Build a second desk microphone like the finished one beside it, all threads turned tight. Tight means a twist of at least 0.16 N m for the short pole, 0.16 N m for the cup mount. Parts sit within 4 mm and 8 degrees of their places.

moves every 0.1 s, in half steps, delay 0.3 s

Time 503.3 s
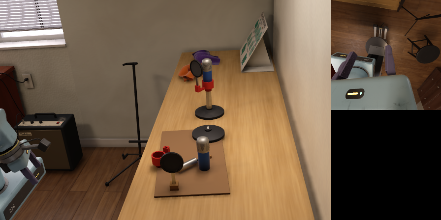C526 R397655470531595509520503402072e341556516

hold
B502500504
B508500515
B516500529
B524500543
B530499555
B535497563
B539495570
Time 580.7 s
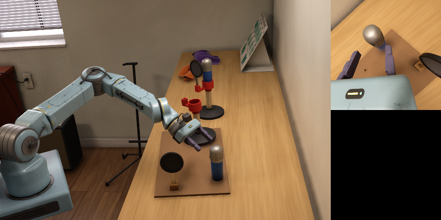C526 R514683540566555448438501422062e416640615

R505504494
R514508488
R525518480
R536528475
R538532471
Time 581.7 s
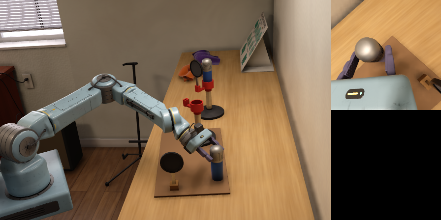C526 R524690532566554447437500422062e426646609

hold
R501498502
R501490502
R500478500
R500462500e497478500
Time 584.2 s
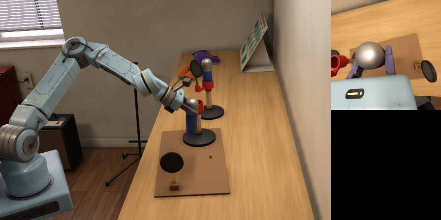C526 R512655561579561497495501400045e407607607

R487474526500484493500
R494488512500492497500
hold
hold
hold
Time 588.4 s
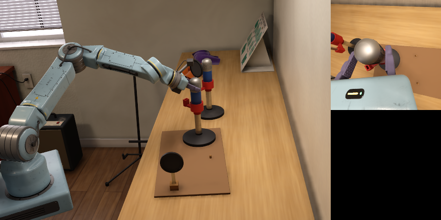C526 R516654605582555518522500402066e395611616

R455510426499506506500
R463526406499508506484
R471536396500510507500
R471540389500512507491
R470538391500512507500
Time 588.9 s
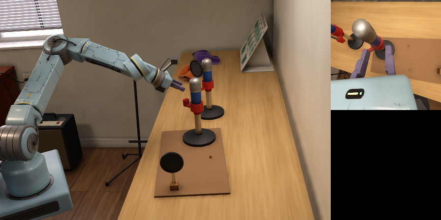C526 R503649594581557516520500402038e387604614

R470540391500512507500
R470540391499512506500e549504483
R469540390497510507500e555506478
R470538391497510507500
R471538393499512506500
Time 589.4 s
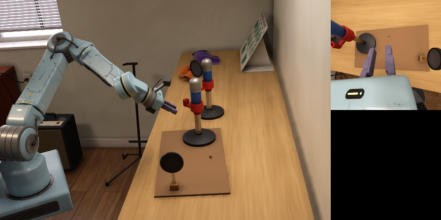C526 R494660565578562508509501400023e395601610

R470536399499512506500
R475532415499508506500
R482522437500506503500
R488516459500504503500
R496506483
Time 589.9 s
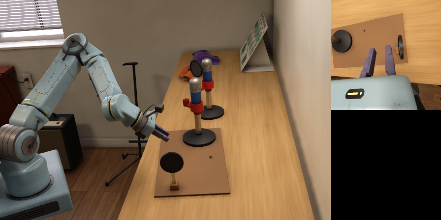C526 R486670536575566500499500400023e411602601

R498500494500502500500
R500500500
hold
hold
R501506502500498500500
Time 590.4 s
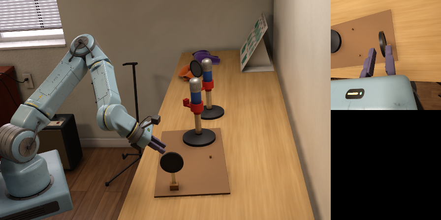C526 R483673527574567497496500400023e418602596

R501514502
R506526501
R510536500
R513542501
R512540504
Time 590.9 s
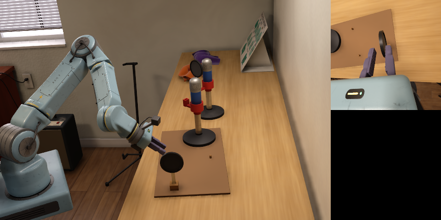C526 R483675527574567497496500400023e419604596

R508528504
R505518507498500501477
R502508506
R499504506
hold
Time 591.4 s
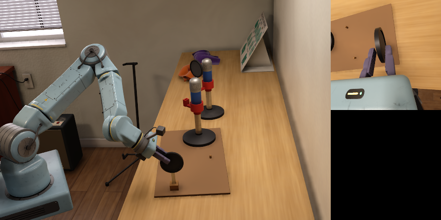C526 R486685528574567497496500400023e425613598

hold
R500494500
R500488500
R500478500e492486499
R502468499
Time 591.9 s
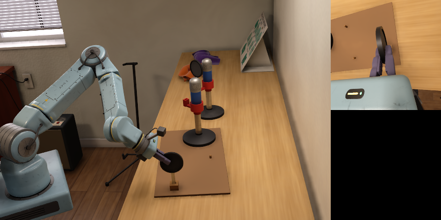C526 R486686529574567497496499400007e425614599

R500462500
R500464500
R501474502
R500484500
R500492500
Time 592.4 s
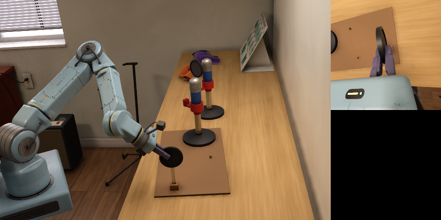C526 R486679528574567497496499400007e422608598

hold
hold
hold
R502492513500496500500
R505484531498492501500
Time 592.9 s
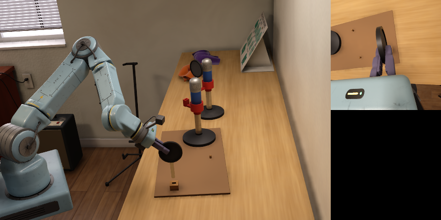C526 R486675529574567497496499400007e419605597

R510468559495488503500
R514456583492484506500e430478532
R517448601491480504500
R517444611491478504500
R518442612492478506500
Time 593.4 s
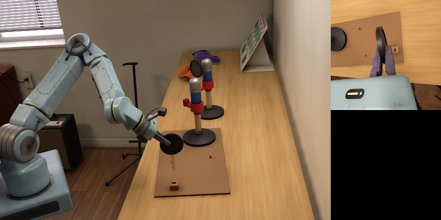C526 R488670538573569500503497400007e414602600

R518444612492476506500
R520450615492476503500e452488512
R519456614492476503500e464500515
R519462611492476503500e475504513
R519466611492476503500e484508512
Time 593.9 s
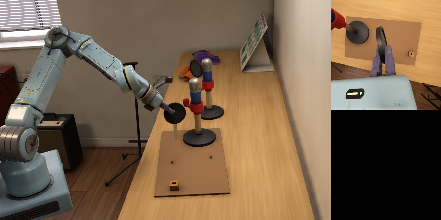C526 R493655567568572509525489404007e394594605

R517474611494476502500e492512513
R518480612494474502500e498516514
R518482612493474500500
R518484609494476499500
R518484605494476499500
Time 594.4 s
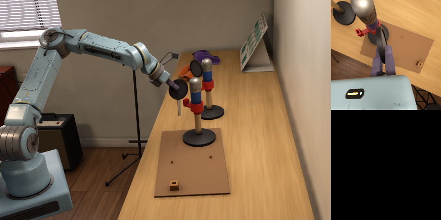C526 R498646598563575519546483413007e388596609

R516486592496480501500
R511490568497484500500
R506496540499490498500
R503496518
hold
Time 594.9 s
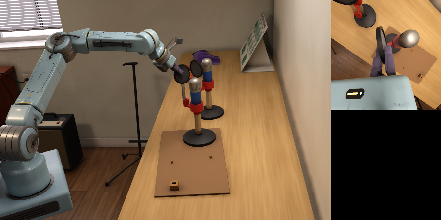C526 R503642625558577527563479425007e391601612

hold
R500498500
hold
R502502499
R502506499
R502510499502500499500
R500510497
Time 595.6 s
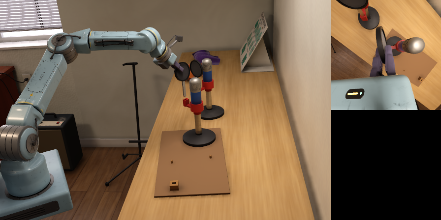C526 R503642629558576529565478427007e392602612

R500512497
R500512500
R500510500
R500508500
R500500500
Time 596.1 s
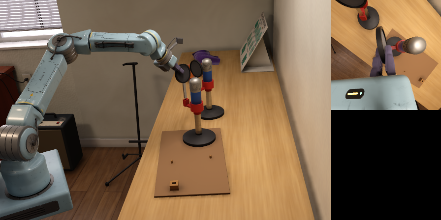C526 R503644628558576529565478427007e392603612

hold
hold
hold
hold
hold
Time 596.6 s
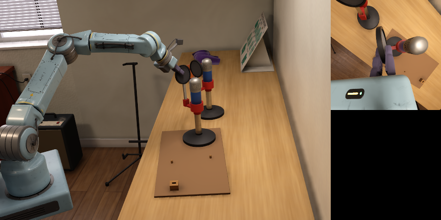C526 R503645628558576529565478427007e392603612

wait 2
R500502500
R498502501
R496504505
R497504507500500500500
R499502508
R503502508
R505500507
R503500505
R504502502503500500500
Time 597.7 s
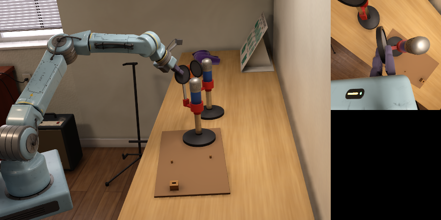C526 R503645630559576529565478427007e391604613

R503502498507500500500
R503504490512500499500
R502502482517500500500
R502500474523500501500
R502502472526500502500
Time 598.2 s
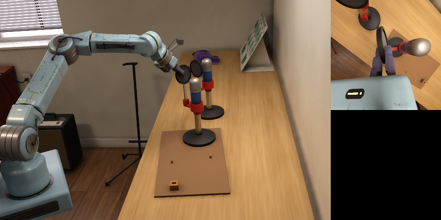C526 R504646630558575530565480426007e392604613

R503504473523500501500
R502504479517500503500
R501502484511500502500
hold
hold
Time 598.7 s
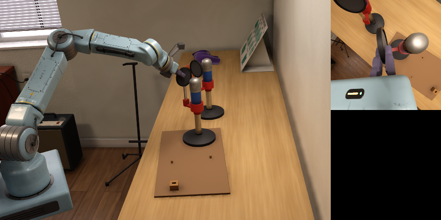C526 R504647624558568545565495424007e395597607

hold
hold
R500504500
R500508500
R499510498
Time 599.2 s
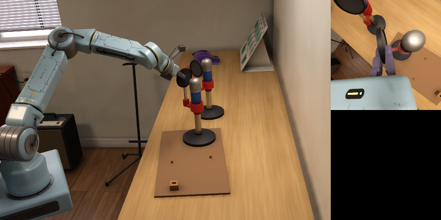C526 R505647622557566548565499424007e396596605

R499510498
R500512500
R500512500
R500510500
R500508500
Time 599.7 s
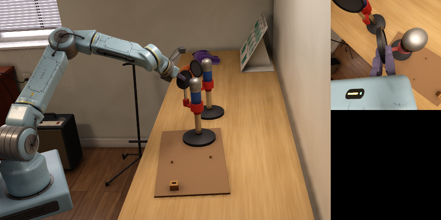C526 R505649622557566548565499424007e396596606

hold
R500504500
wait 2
R502504499500500500510
R503504498500500500505
hold
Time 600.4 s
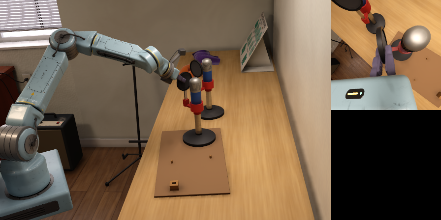C526 R504651622557566548565499424007e396597606

R500500500500500500510
R502500496
R504498492500500500514
R498492487
R486482483
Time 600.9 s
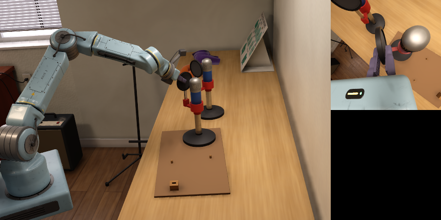C526 R505651622557566548565499424012e397597606

R470464475
R457444464500500500520e460450474
R451420459e450440464
R452408460498500501527e447438456
R464424469e459452463
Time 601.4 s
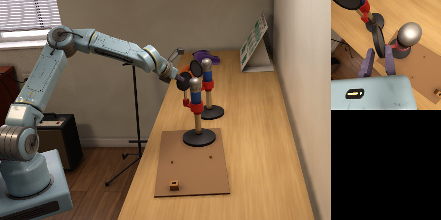C526 R502647618557566548565499424026e394592604

R480452482e476472476
R493476493e489486488
Re498496497
R500500500
hold
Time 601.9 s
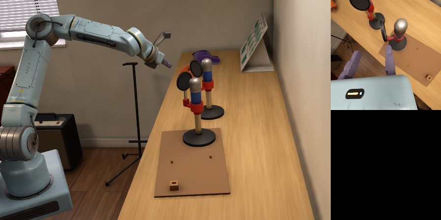C526 R492628609557567548565499424060e383579594

hold
hold
hold
hold
hold
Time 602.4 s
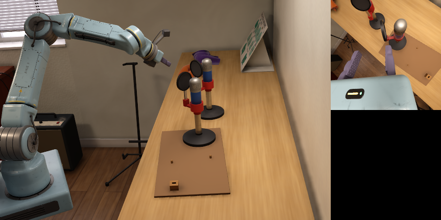C526 R491627609557567548565499424060e382579594

hold
hold
hold
hold
hold
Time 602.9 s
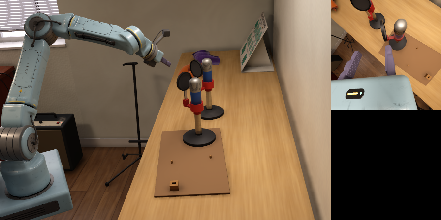C526 R491627609557567548565499424060e382579594

done
